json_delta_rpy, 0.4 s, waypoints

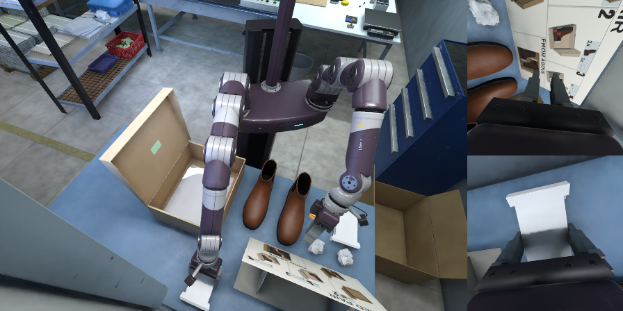R 620 -383 804, 30 -17 -94, -51 -86 -1, 84. L 588 -39 1021, 32 -41 -85, 66 -55 51, 25. Base. Camera 760 -332 1727, -58 13 -80, 17 99 4

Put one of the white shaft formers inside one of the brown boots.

{"right": {"position": {"x": 0.0, "y": -0.1, "z": 10.5}, "rotation": {"roll": -0.2, "pitch": 0.1, "yaw": -0.6}, "grip": 0.87}, "left": {"position": {"x": -0.9, "y": 0.4, "z": 0.5}, "rotation": {"roll": -0.1, "pitch": 0.6, "yaw": -0.2}, "grip": 0.58}, "base": {"forward": -0.1, "left": -0.5, "turn_left": 0.0}}
